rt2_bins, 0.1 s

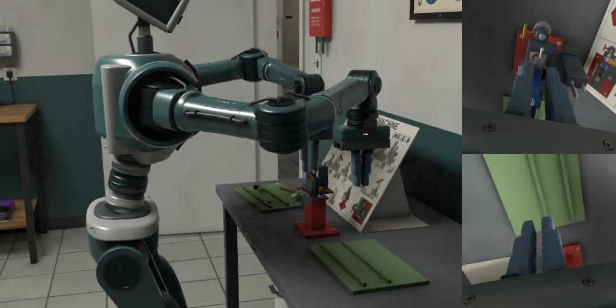R 469 -285 1040, 0 -2 -100, -100 -2 1, 8. L 434 -31 1013, 0 -1 -100, 100 -3 0, 14. Base. Camera -25 -1442 1379, 17 96 -22, 98 -18 -3

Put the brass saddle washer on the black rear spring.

0 128 128 128 128 128 128 234 127 129 138 128 128 128 224 128 128 128
